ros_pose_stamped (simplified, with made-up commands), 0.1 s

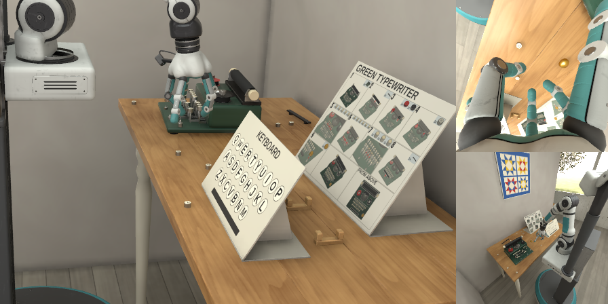R 409 -87 123, 15 0 -99, 94 -30 15, 45, tips 0 -30 147, 113 -37 129, 17 24 146, -18 25 146, -113 -36 129. Base. Camera 26 -1667 580, 27 90 -33, 96 -27 7
pose: {position: {x: 0.4086, y: -0.0872, z: 0.1227}, orientation: {x: 0.805, y: 0.588, z: 0.061, w: 0.046}}
gripper: {position: 0.0445}
thumb: {thumb_x: 0.0000, thumb_y: -0.0304, thumb_z: 0.1466}
index: {index_x: 0.1131, index_y: -0.0370, index_z: 0.1289}
middle: {middle_x: 0.0174, middle_y: 0.0242, middle_z: 0.1463}
ring: {ring_x: -0.0182, ring_y: 0.0246, ring_z: 0.1463}
little: {little_x: -0.1130, little_y: -0.0363, little_z: 0.1288}
base: {forward: 0.0000, left: 0.0000, turn_left: 0.000}

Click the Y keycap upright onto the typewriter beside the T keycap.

pose: {position: {x: 0.3925, y: -0.1506, z: 0.1101}, orientation: {x: 0.826, y: 0.560, z: 0.043, w: 0.039}}
gripper: {position: 0.0449}
thumb: {thumb_x: 0.0000, thumb_y: -0.0305, thumb_z: 0.1466}
index: {index_x: 0.1130, index_y: -0.0371, index_z: 0.1290}
middle: {middle_x: 0.0176, middle_y: 0.0247, middle_z: 0.1460}
ring: {ring_x: -0.0184, ring_y: 0.0247, ring_z: 0.1462}
little: {little_x: -0.1133, little_y: -0.0363, little_z: 0.1286}
base: {forward: 0.0000, left: 0.0001, turn_left: 0.000}
